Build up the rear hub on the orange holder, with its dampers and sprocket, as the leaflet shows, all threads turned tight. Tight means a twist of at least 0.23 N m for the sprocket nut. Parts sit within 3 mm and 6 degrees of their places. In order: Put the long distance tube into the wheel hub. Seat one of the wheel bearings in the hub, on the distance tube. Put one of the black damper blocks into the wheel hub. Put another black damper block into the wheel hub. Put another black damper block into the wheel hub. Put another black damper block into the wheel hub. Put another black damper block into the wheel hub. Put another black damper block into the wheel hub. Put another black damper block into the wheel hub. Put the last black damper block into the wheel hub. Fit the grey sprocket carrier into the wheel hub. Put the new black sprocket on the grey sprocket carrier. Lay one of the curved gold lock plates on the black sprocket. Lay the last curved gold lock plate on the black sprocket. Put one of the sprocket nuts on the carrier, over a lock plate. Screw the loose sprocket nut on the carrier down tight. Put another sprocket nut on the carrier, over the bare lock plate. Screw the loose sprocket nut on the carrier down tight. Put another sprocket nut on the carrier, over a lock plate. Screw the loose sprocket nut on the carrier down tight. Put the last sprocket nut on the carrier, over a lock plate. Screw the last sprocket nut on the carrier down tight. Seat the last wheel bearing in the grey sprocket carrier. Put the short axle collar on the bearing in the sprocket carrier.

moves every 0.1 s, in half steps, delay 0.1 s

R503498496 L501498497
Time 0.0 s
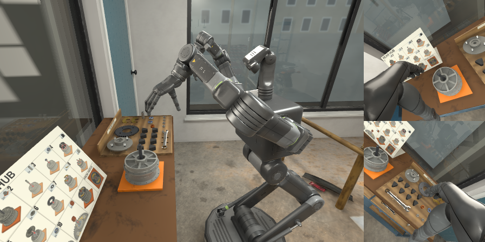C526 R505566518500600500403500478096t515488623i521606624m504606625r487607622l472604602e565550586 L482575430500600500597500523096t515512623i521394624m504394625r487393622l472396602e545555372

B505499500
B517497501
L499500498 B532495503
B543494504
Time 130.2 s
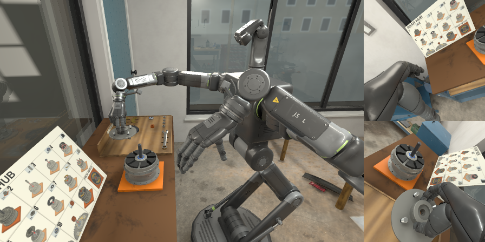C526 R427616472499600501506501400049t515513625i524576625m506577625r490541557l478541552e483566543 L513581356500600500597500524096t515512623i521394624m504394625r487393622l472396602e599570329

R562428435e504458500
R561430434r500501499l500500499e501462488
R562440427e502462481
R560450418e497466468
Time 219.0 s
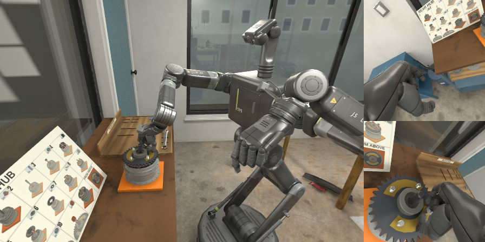C526 R463625433500600500425500566011t519529606i518566608m506543574r490540566l478539559e489556492 L542581351500600501592500538033t515486624i515420625m506457574r490460566l479461560e629571337

R535496525
R529498535
R518498531i500494498
R505498520
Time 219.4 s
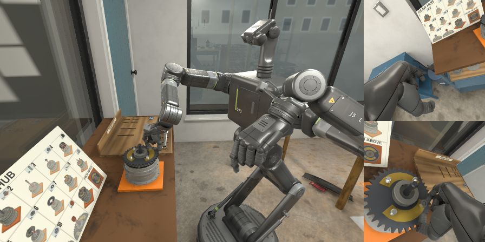C526 R468625437500600499425500566011t517529606i517566608m506543574r490540566l478539559e487555497 L542581352500600501592500538033t515486624i515420625m506457574r490460566l479461560e629571337

Ri500499500
Ri500501500
hold
hold
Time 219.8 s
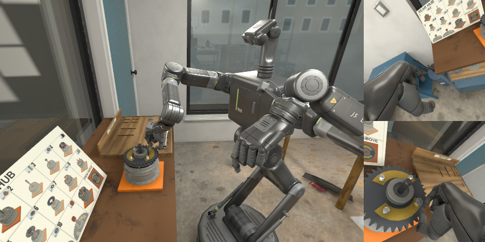C526 R469625439500600499425500566011t517529606i518565608m506543574r490540566l478539559e487555498 L542581352500600501592500538033t515486624i515420625m506457574r490460566l479461560e629571337

hold
R502498504
R503498505
R502496508
R501496506
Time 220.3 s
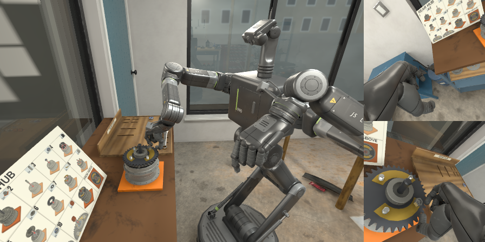C526 R469625439500600500425500566011t517529606i518565607m506543574r490540566l478539559e487555498 L542581352500600501592500538033t515486624i515420625m506457574r490460566l479461560e629571337

hold
hold
R479500508
R460500514
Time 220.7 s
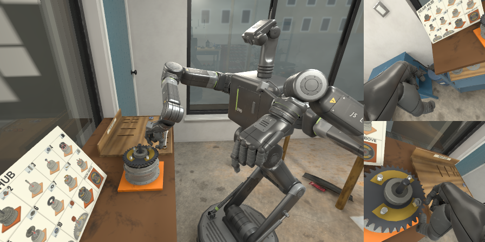C526 R469625440500600500425500566011t517529606i518565607m506543574r490540566l478539559e487555499 L542581352500600501592500538033t515486624i515420625m506457574r490460566l479461560e629571337

R454498503
R468498485
R486498467t502500500
R499498458t507500500
